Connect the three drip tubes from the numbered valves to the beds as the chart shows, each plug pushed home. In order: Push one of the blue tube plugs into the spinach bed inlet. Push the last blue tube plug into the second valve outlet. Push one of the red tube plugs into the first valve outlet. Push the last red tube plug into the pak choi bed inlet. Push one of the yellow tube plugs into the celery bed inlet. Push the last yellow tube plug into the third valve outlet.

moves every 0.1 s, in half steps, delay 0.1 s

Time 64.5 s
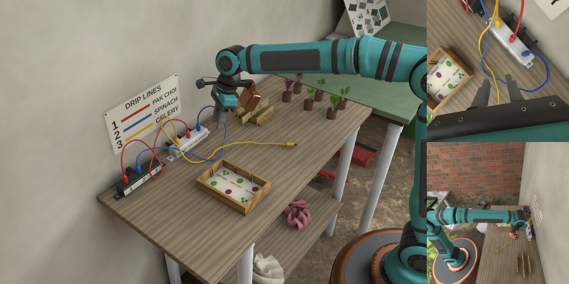C539 R497692508480598493469500595034

R653508502521512434500
R654510499519514435500
R654512499517514436500
R657514497515514436500
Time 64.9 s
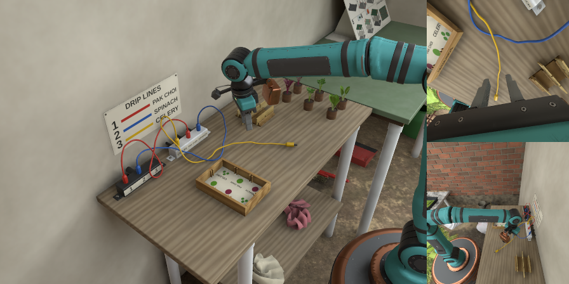C539 R522694508517598504476500597034

R657516497513512437500
R646524496511512445500
R628530496508510453500
R590542497505508466500
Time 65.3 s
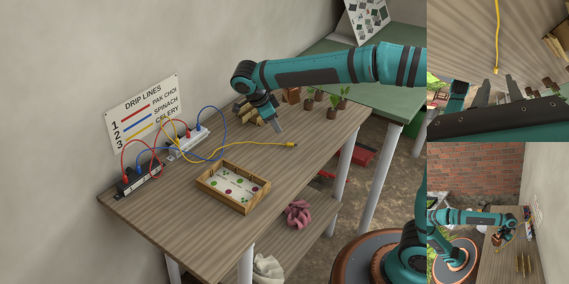C539 R547697508549587509483500599034

R553548498504504476500
R523546497502502486500
R508534498
hold
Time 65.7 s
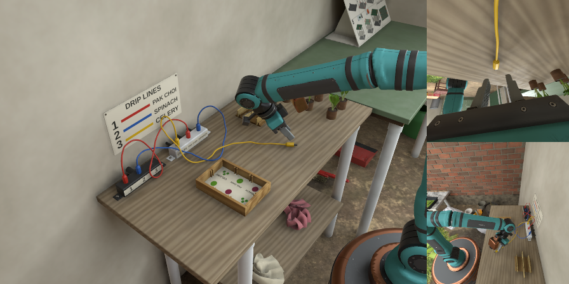C539 R556705508560579509486500599034

hold
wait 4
R503500501
hold
hold
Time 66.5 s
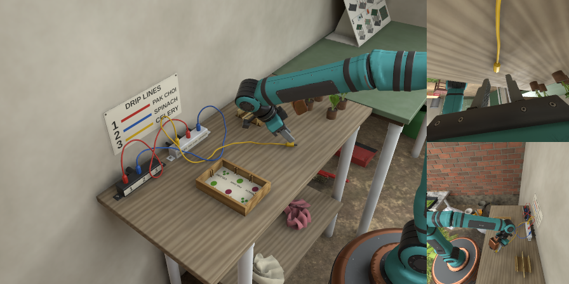C539 R556707507561579509486500599034

hold
R507504501501504488500
R510510502503508479500
R510520502503510470500
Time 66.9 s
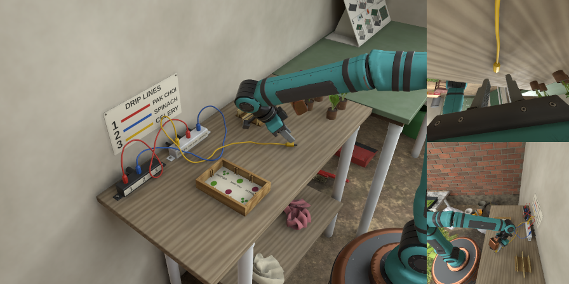C539 R557707508562578509486500599034

R510524502504508467500
R507526501504506467500
R505526502504504471500
R504524500503502479500
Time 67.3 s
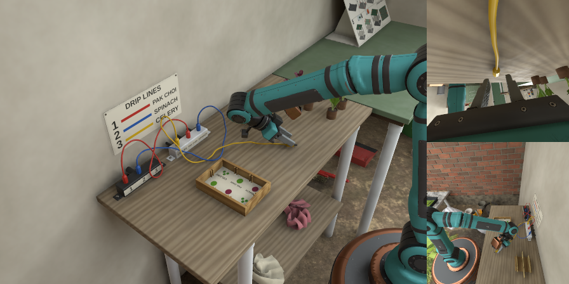C539 R558712508577564507491500600034

R504520498
R504510498499500494500
hold
hold
